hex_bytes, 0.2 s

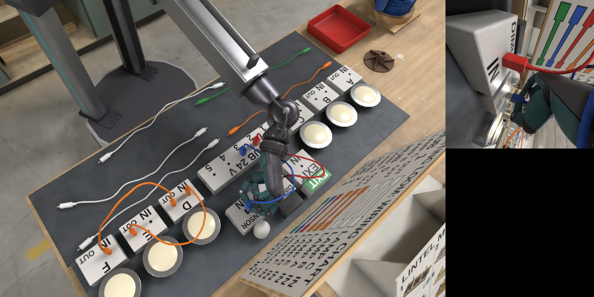R 60 695 232, -75 44 -49, 54 -1 -84, 0, tips 18 34 104, 19 60 104, 7 32 70, -7 29 66, -17 30 61. Base. Camera 769, 1 87 49, 100 -1 0

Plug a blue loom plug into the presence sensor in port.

8247FF810800800800FEF800800800800800800800800800800800800800800800800800800
